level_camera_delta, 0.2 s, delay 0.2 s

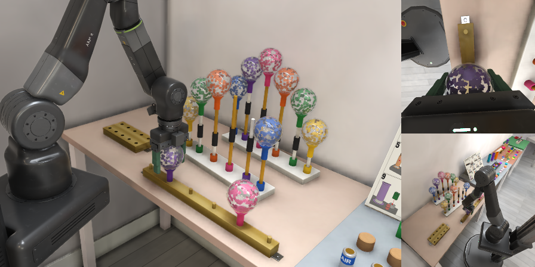R -69 572 975, 0 100 0, 69 0 72, 86. Base. Camera 661, 2 43 90, 100 -4 0

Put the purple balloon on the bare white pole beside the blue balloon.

R500499500500501500494 B500500500
